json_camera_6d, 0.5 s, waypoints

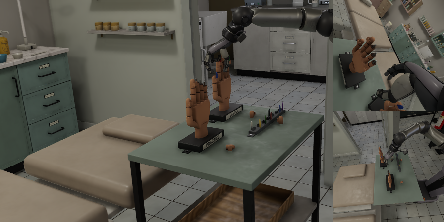R 182 -145 1555, 12 93 35, -97 4 24, 35, tips 13 15 104, 20 63 105, 5 63 105, -8 34 55. Base. Camera 1468, -8 -95 -31
{"arm": {"position": [0.182, -0.145, 1.555], "rotation": [-0.209, 0.366, -0.907, -0.971, 0.036, 0.238], "gripper": 0.035, "thumb": [0.013, 0.015, 0.104], "index": [0.020, 0.063, 0.105], "middle": [0.005, 0.063, 0.105], "ring": [-0.008, 0.034, 0.055]}, "base": [0.000, 0.000, 0.000]}

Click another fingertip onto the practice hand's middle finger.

{"arm": {"position": [0.286, -0.097, 1.677], "rotation": [0.415, 0.269, -0.869, -0.906, 0.209, -0.368], "gripper": 0.036, "thumb": [0.012, 0.015, 0.104], "index": [0.020, 0.063, 0.105], "middle": [0.004, 0.063, 0.105], "ring": [-0.008, 0.034, 0.055]}, "base": [0.000, 0.000, -0.001]}
